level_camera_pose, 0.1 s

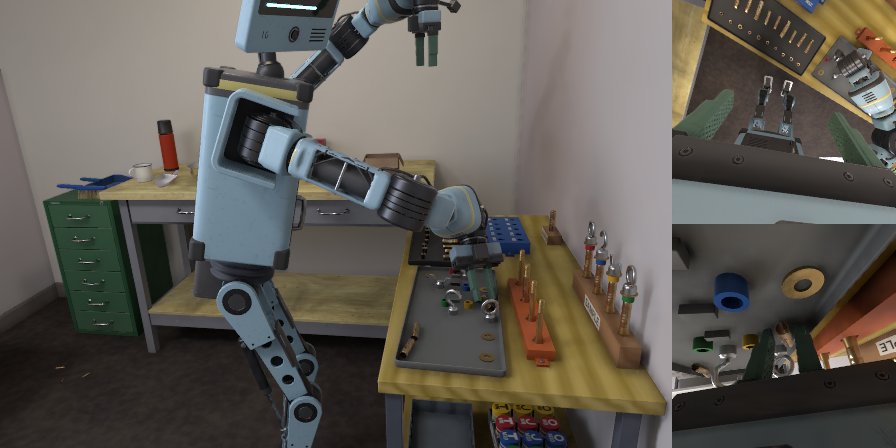R 312 538 1037, 6 76 -64, 100 0 9, 23. L 239 21 1393, 1 100 0, 10 0 -99, 110. Base. Camera 558, -2 31 95, 100 6 0
R578635509506576436600500509023 L560505598501600500510500401110 B500500500

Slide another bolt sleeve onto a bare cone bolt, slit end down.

R578635509506576436600500509015
